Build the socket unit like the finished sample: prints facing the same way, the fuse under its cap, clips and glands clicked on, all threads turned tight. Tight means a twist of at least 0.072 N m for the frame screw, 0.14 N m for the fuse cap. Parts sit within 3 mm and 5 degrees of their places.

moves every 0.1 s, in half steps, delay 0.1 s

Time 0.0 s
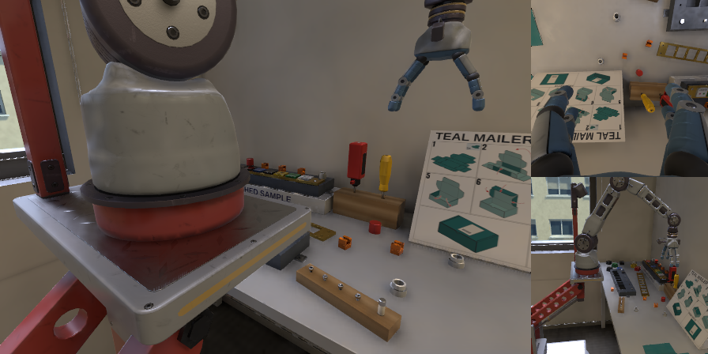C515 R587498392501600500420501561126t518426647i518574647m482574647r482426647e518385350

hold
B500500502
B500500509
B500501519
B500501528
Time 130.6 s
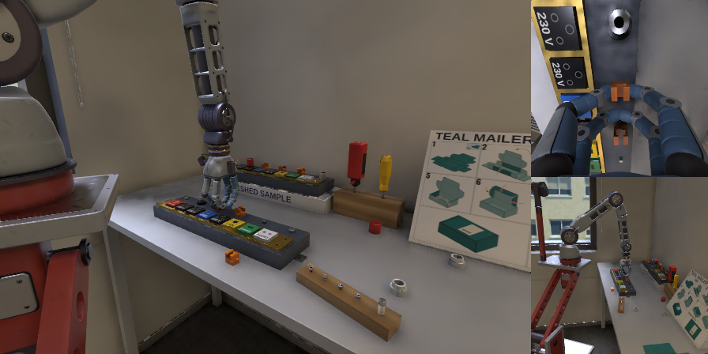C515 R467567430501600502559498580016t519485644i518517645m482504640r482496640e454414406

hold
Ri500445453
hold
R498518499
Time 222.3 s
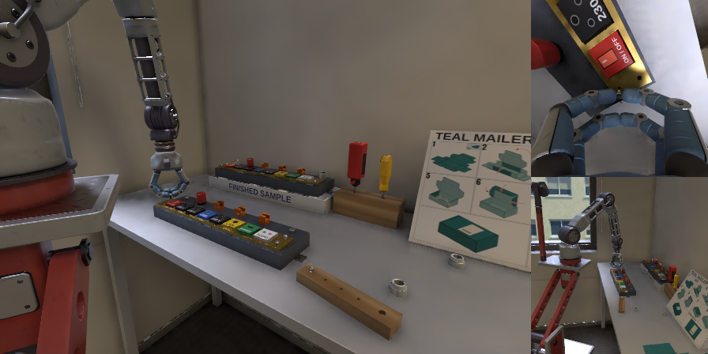C515 R420567452500600501408501461005t518490630i518511630m482506629r482493629e418416419

R500508500
R500506500
R500506500
R500508500
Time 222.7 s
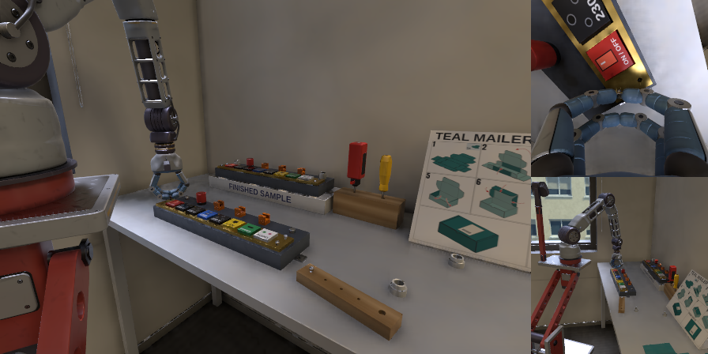C515 R420569452500600501408501461005t518490630i518511630m482506629r482493629e418417420

R500508500
hold
hold
Ri500498499
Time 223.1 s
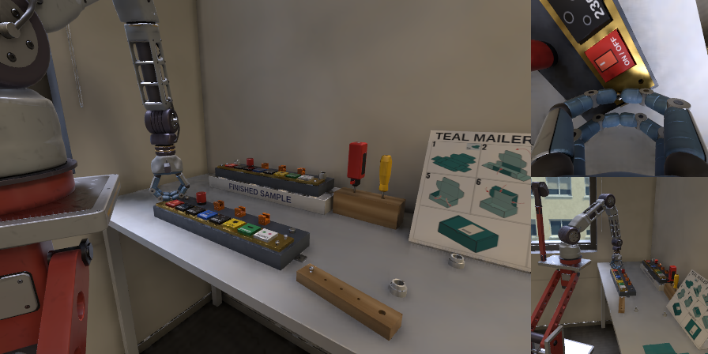C515 R420570452500600501408501461005t518489631i518510630m482506629r482493629e418418421

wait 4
Rm500498499r500502499
Rt500501500i500499500m500499500r500501500
Rt500499500i500501500m500501500r500499500
hold
Rt500499500
Rt500499500i500501500m500501500r500499500
Rt500498500i500503500m500503500r500497500
Rt500496500i500503500m500503500r500497500
Ri500502500m500503500r500497500
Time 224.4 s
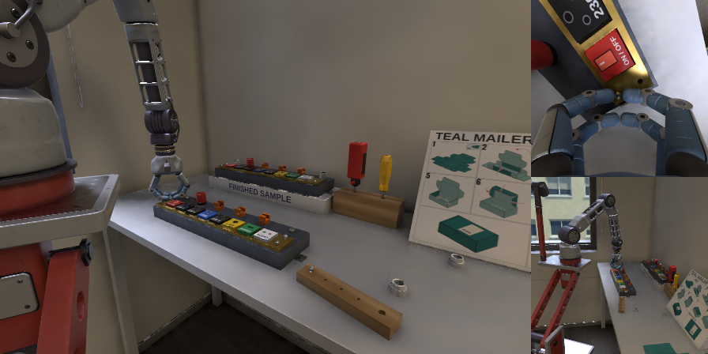C515 R420570452500600501408501461011t518485631i518513630m482510630r482490630e418418421

Rt500499500
R500498500i500499500m500501500r500499500
R501488498t500499500i500502500m500504500r500496500
R504476498500502500500t500499499
R516470487500512500500t500500499m500504501r500496501
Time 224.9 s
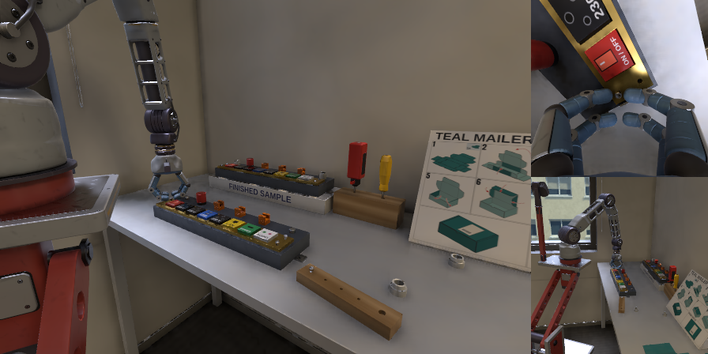C515 R420568452500600501408501461014t518484631i518514630m482513630r482487630e418416419

R529470471500524500500t500501500
R552470450500540500500
R572474430500554500500
R585480419500562500500
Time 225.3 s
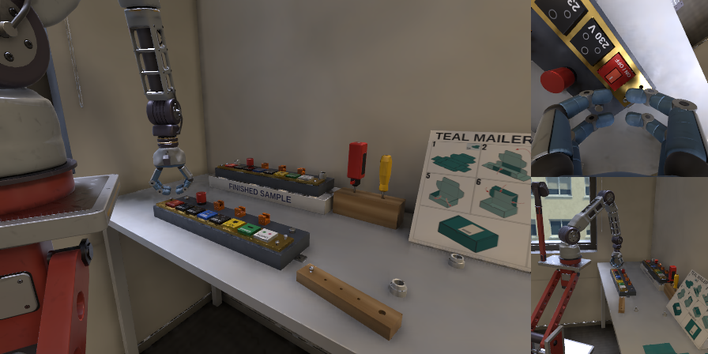C515 R429562444500600501402501483015t518484631i518516630m482516631r482484631e426409412

R586486418500568500500
R589490417500572500500
R587492416500574500500
R587494416500576500500
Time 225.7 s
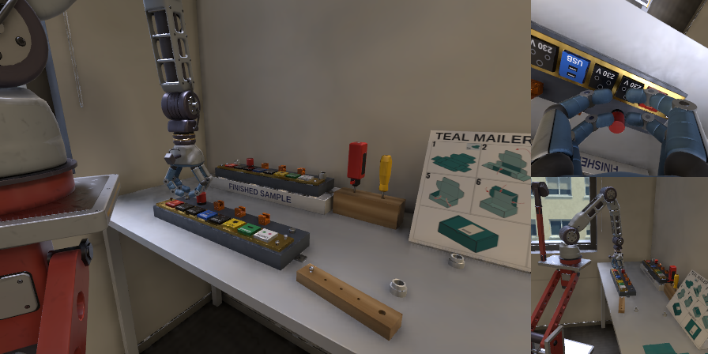C515 R448559426500600502406500533015t518484631i518516630m482516631r482484631e442404403

R587494416498578499500
R587496419498578499500
R586500420500578500500
R586500418500578500500
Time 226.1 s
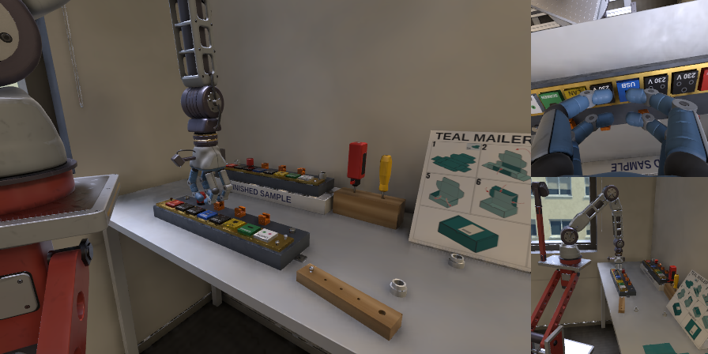C515 R467558408501600501440500580015t518484631i518516630m482516631r482484631e458403392

R586500418500578500500
R587502419500578500500
R587504419500576500500
R587506416500576500500
